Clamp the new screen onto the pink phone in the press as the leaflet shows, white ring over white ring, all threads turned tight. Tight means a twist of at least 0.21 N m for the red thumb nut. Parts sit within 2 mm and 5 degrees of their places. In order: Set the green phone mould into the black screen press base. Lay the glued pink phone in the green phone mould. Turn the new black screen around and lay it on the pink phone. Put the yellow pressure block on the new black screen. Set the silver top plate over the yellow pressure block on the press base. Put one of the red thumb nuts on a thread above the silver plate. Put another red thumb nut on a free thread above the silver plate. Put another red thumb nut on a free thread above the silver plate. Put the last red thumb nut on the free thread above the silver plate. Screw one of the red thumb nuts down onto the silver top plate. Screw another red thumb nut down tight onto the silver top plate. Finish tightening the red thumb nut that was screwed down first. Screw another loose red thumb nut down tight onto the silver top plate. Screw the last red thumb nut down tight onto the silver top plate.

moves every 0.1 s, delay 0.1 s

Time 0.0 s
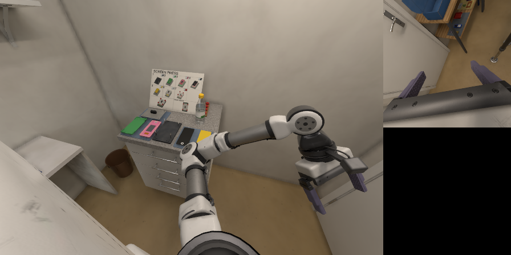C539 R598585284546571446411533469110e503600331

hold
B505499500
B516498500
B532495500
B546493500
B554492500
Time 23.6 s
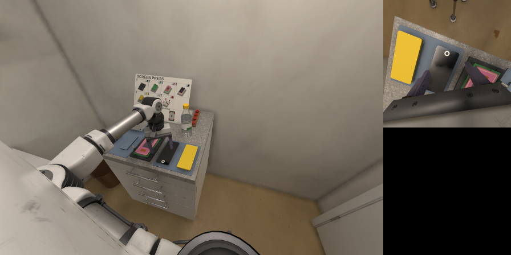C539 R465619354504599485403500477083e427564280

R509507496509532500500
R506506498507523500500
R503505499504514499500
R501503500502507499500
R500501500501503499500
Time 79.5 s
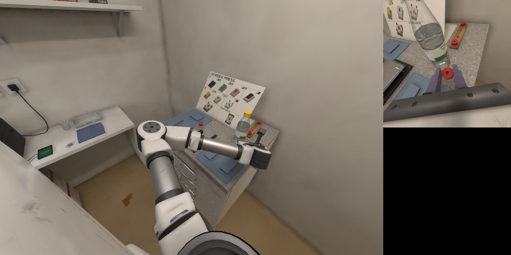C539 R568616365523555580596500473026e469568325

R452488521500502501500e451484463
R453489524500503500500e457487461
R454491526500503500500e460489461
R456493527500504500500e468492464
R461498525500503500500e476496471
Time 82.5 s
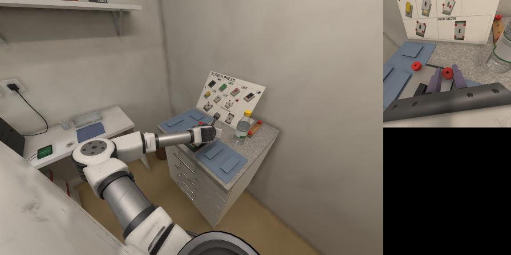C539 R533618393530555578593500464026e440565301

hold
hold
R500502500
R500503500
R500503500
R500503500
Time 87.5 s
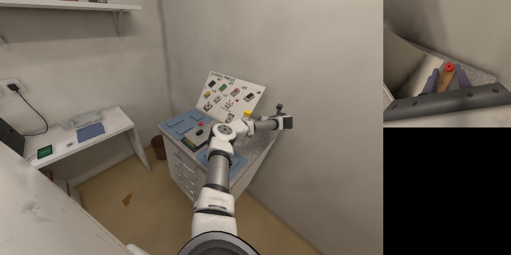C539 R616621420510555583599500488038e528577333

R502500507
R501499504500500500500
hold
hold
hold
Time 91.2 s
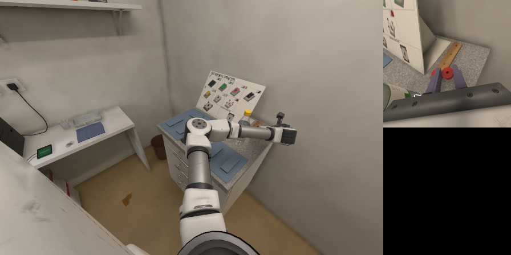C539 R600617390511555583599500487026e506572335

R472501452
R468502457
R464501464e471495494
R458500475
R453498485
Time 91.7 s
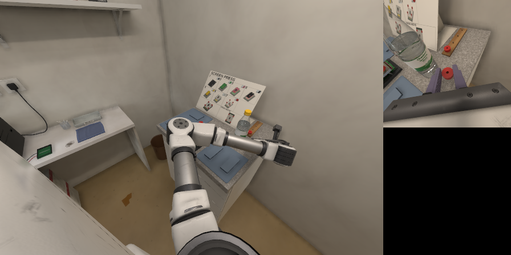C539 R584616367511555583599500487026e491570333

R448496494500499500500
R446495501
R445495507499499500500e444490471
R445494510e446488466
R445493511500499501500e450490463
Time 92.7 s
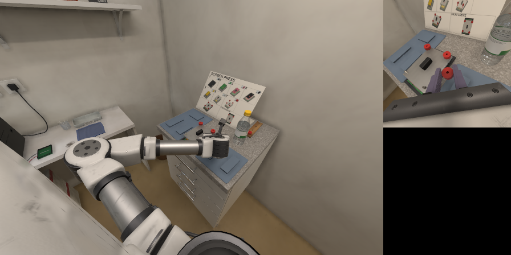C539 R527611373509556583599500490026e439563300

R446494514e476493455
R447496513e481494458
R451500513500499500500e485497465
R458503511e490498473
R469508508e493503482
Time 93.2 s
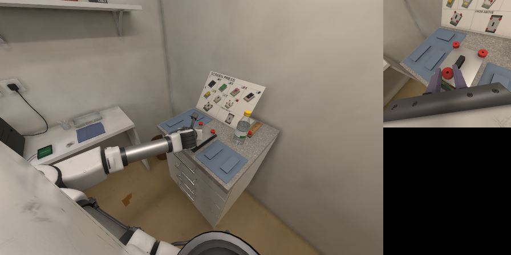C539 R499609380508555583600500491026e427560277

R480512505e495508490
R491512503e497510497
R497510501e499507500
R500506500
R501503500
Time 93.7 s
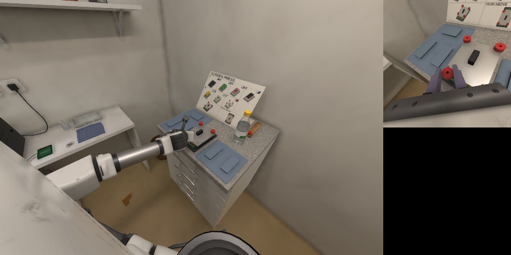C539 R492614382508555583600500491026e424563272

hold
R500501500
hold
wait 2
R501500505
R501501512
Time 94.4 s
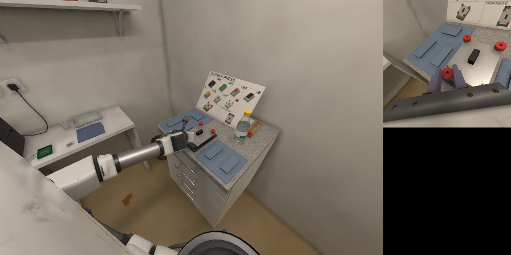C539 R492615382508555583600500491026e424563272

R502502517
R501502519
R501503514
R500505507
R500505502
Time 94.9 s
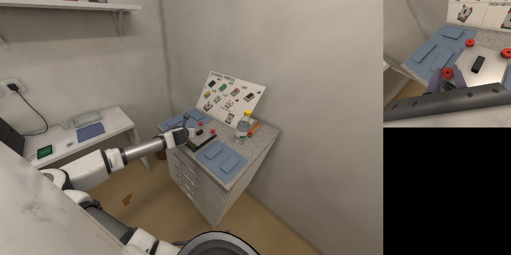C539 R492616390508556583600500491026e426565278

R499505501e500502501
Re500499500
R500502500
hold
R500500500
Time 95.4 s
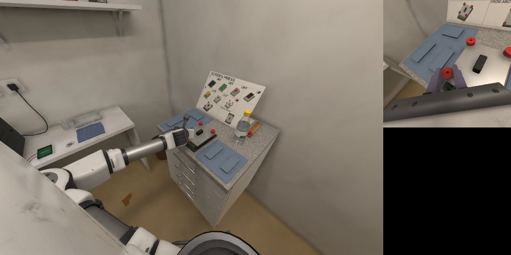C539 R492618391508556583600500491026e426566279

hold
R500501500
R500502500
R500503500
R499504500
hold
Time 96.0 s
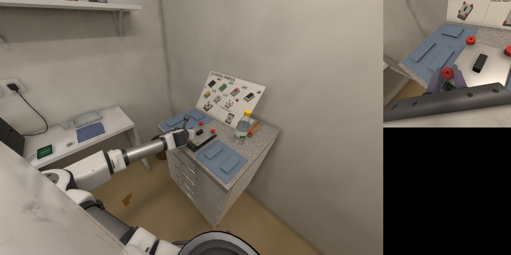C539 R492619391508555583600500491026e426567279

hold
R500502500500500500515
hold
hold
hold
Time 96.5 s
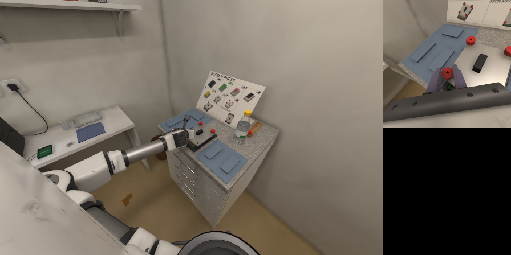C539 R492619391508555583600500491026e426568279

hold
hold
R500500500
hold
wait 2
R500495500
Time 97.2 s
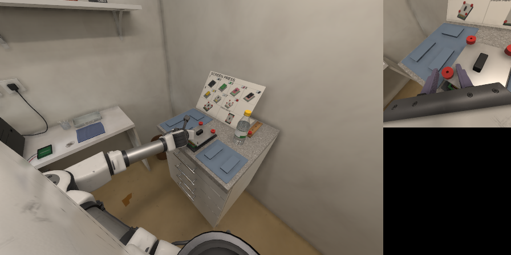C539 R492619390508555583600500491041e426568279

R500490500
R503487498
R507487496499499500500e503487503
R517489491499497500500e505491509
R527491486500495500497e508496516
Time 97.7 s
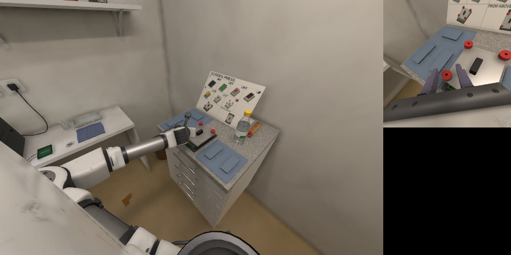C539 R494614389507556583600500492041e427564279

R537496482500494500500e512501525
R543499479500493500500
R546502478499493500500
R547503478499493500497e530505545
R548504478499493500500e535503547
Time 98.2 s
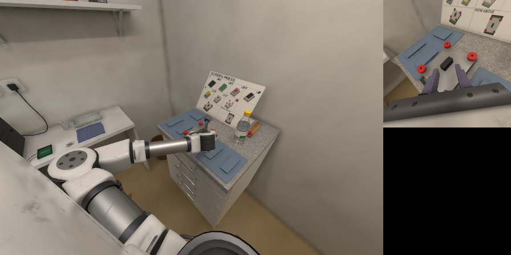C539 R518613378496556583600500505036e437565298

R548505479500492500500e542505549
R548506481500492500500e548507548
R549505482499493500500e554505545
R550505483499494500500e561489540
R551504485499494500500e569473535
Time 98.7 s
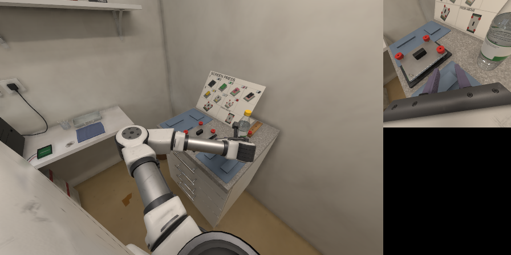C539 R542615368487557581599499517036e457567318

R551503489500494501500e574464527
R552503492500494500500e575467519
R552503496500494500500e568487514
R552501501499495499500e560503510
R551502509499496500500e556501505
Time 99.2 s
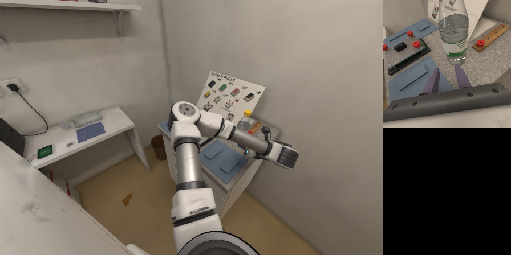C539 R569617364477557579596500528036e495554331

R548501516500496500500e553494500
R541500525500497499500
R533500533500497499500
R523502542500497500500
R516503546500497500500
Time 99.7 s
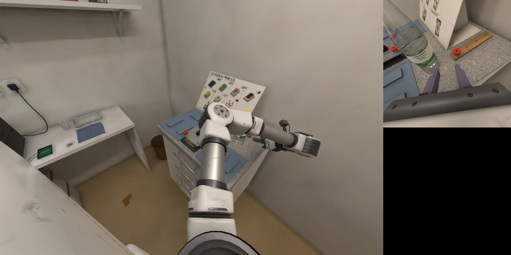C539 R591618376471558577594500535036e520556332

R507504544500496500500
R500504536500495500500
R497504525501496500500
R496502515501497500500
R497502507
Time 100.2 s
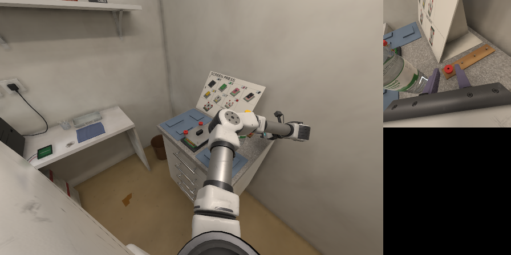C539 R593620394465557574590500543036e529562331

hold
hold
hold
hold
R498504504
R497510507
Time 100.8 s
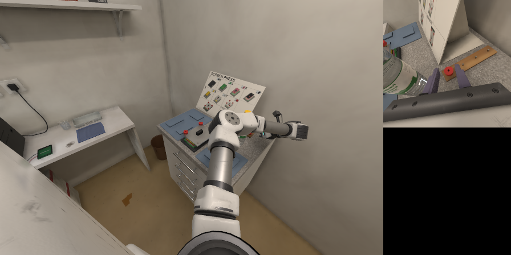C539 R593620396464557574590500543036e529562332

R495516509
R494519510
R495517508
R497513505
R499506503
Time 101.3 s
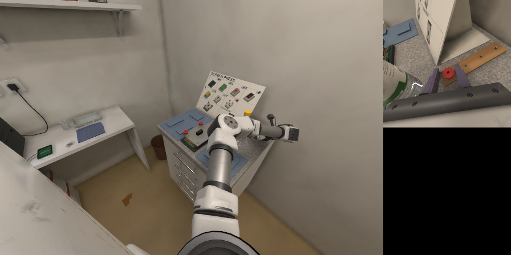C539 R590628400464557574590500543036e529567332

R500502501
hold
R500500499500500500492
R500500500
hold
R500500500500500500492
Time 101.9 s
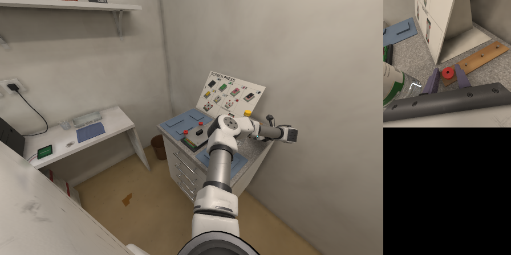C539 R590629400464557574590500543033e529568332

R500500500500500500492
hold
hold
R500500500500500500492
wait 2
R500495500
R501489499
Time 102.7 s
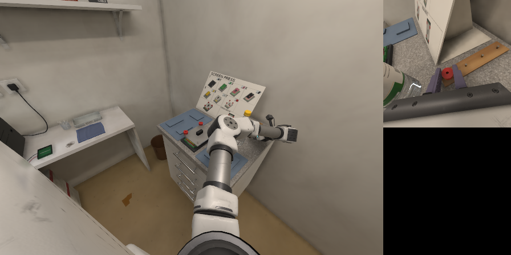C539 R590629400464557574590500543026e529568332

R501483496
R502480491
R503482480
R504487468
R502492458500501500500
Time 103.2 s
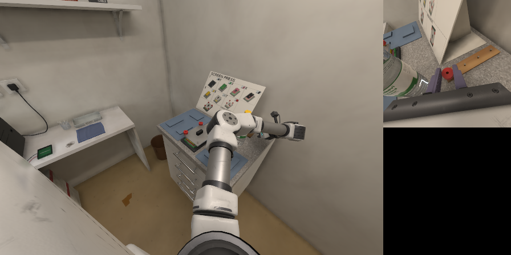C539 R591621394465557574590500543026e527563332

R498496453499503500500
R489498455499505500500
R479498460500507500500
R467497466500509500500e462481499
R458496473500510501500e452480497
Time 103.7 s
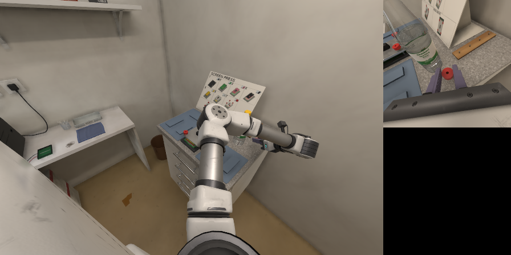C539 R586618372472557577594500534026e519557332

R451496481499509501500e444482494
R447496489499508500500e440483489
R445494495500507500500e437481483
R445494498500508500500e431493479
R446493500499509501500e426501473
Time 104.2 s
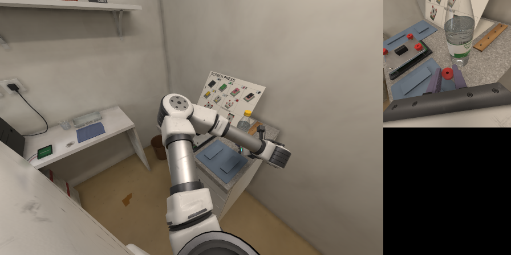C539 R559615364485557581598500519026e489547328

R446492501499510500500e422505463
R447491501500511500500e423509454
R447491501501512500500e429503443
R447493500500512500500e432506433
R447494499500512500500e438512426
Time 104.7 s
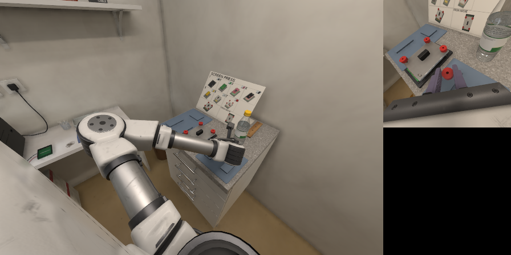C539 R531611364501557582600500498026e449548306

R451497500500512500500
R457502500500510500500
R469508500500507500500
R480512500500505500500
R490512500
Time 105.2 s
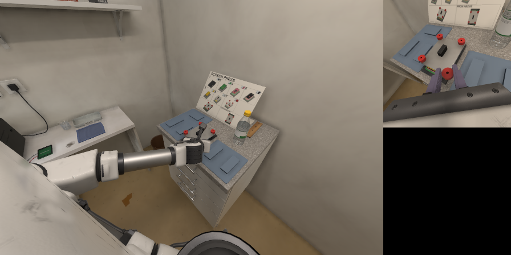C539 R509612364516557580598500481026e427552273

R497509500e499505499
R500506500e500502502
R500503501
hold
R500501500
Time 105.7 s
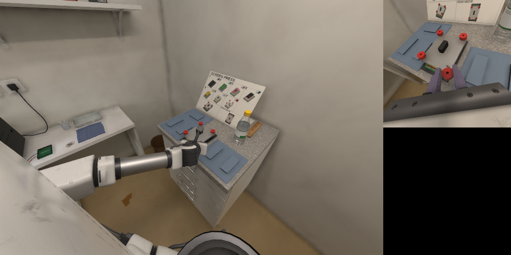C539 R508615364517557580598500479026e425555270

hold
hold
hold
R501500505
R502501511
R504501517
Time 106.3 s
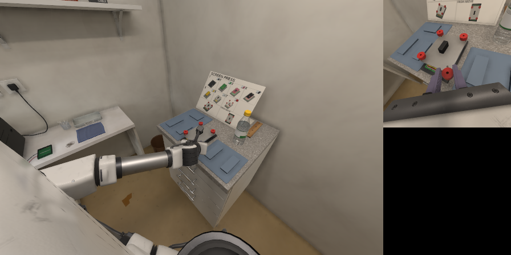C539 R508615366517557580598500480026e426555271

R504502519
R503503514e504501512
R501504506
R500504502
R499505501
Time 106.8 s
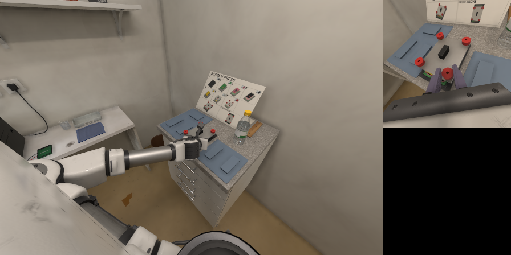C539 R510617372517558580598500479026e427557278

hold
R500501500
hold
hold
R500502500
R500503500
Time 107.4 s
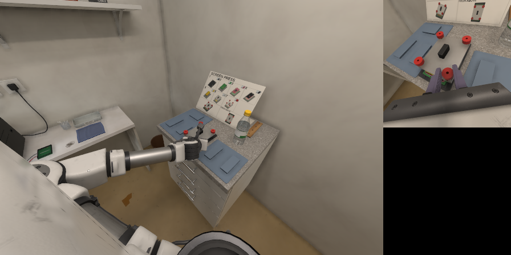C539 R509618372517558580598500480026e427558278

R500504500
R499503500
hold
hold
R500502500500500500516
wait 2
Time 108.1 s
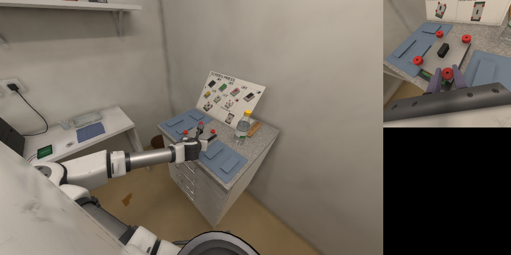C539 R509619372517557580598500479026e427559278

hold
hold
hold
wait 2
R500494500
R500489500500499500500
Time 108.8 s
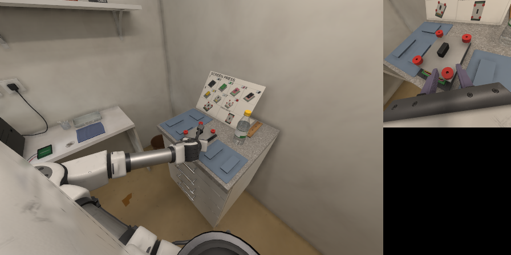C539 R509619372517557580598500479042e427559278

R498490500498495501500e505485505
R497495500495489501496e511484515
R496498500490479500500e518482528
R495499499486470499494e526482539
R494498497484464498500e531484543
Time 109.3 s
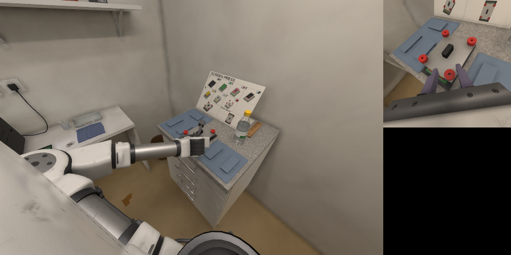C539 R508616372503564577600499496038e431553284

R494498495483462496500e532489540
R495497495484461494500
R497497495485461492500
R499498495486461489500
R501498496488461487500
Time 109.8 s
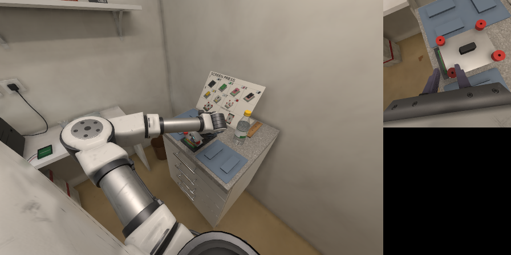C539 R506615370468584544580499560036e446548303

R501500498490461486500
R503502499492462485500
R504504500494462483500
R505504501497462483500
R504504502500463483500
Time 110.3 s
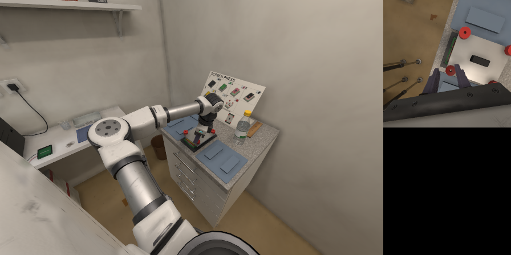C539 R507615369476597505520500598036e450555310

R505503503501466484500
R504501503502475489500
R502500502502484493500
R501500501501492497500
R500500501500497499500
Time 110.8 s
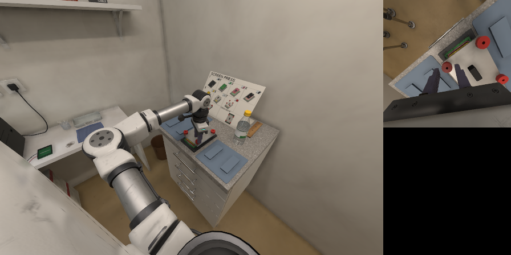C539 R509616370499600500468500595036e446561307

hold
R500500500500500499500
hold
hold
R500506500500497500500
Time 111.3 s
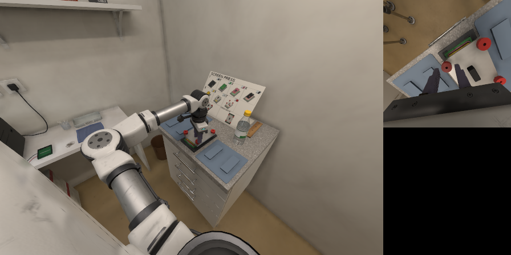C539 R509616370500600500465500594036e445561306

R500511499500493500497
R500514499500492500500
R501512499500493500500
R501508500500496500500
hold
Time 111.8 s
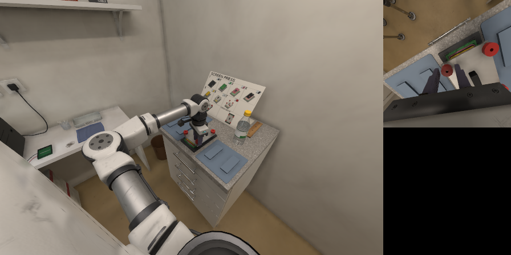C539 R509621370500600500456500590035e445563306

R500500500
R500499500500500500482
hold
R500500499
hold
